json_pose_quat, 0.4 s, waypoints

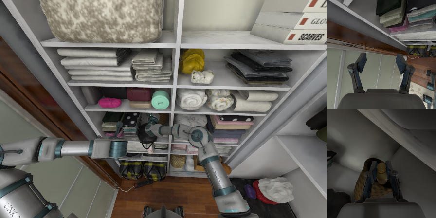R 743 65 58, 100 -7 1, -6 -80 60, 22. L 428 315 93, 52 61 -60, 10 -74 -67, 77. Base. Head 0 41. Camera 100 4 625, 74 0 -67, 0 -100 0
{"right": {"position": [0.743, 0.065, 0.058], "rotation": [0.247, 0.675, 0.196, 0.667], "gripper": 0.022}, "left": {"position": [0.428, 0.315, 0.093], "rotation": [0.357, -0.893, 0.051, -0.270], "gripper": 0.077}, "base": [0.000, 0.000, 0.000], "head": [0.000, 0.722]}

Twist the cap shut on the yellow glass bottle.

{"right": {"position": [0.748, 0.035, 0.054], "rotation": [0.098, 0.714, 0.047, 0.691], "gripper": 0.000}, "left": {"position": [0.428, 0.315, 0.094]}, "head": [0.003, 0.721]}
